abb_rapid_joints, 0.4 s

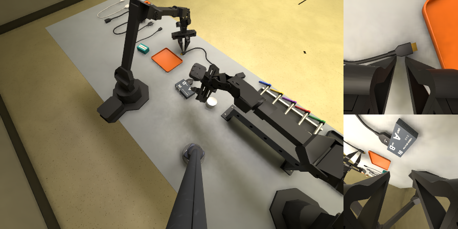R joints 73 39 57 8 40 -42, 238 183 151, 12 70 -71, -91 -21 -36, 38. L joints 0 36 78 11 76 48, 526 435 17, -16 -18 -97, -79 62 2, 15. Camera -114 36 644, 31 24 -92, 62 -79 0
T_ROB_R: MoveAbsJ [73.2,38.8,56.9,8.2,39.7,-41.9], vmax, fine, tool0;
T_ROB_R: g_MoveTo 38.3;
T_ROB_L: MoveAbsJ [-0.3,36.0,77.7,10.9,76.2,48.2], vmax, fine, tool0;
T_ROB_L: g_MoveTo 15.0;

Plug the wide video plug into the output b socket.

T_ROB_L: MoveAbsJ [-0.7,35.2,76.4,10.8,78.5,48.7], vmax, fine, tool0;
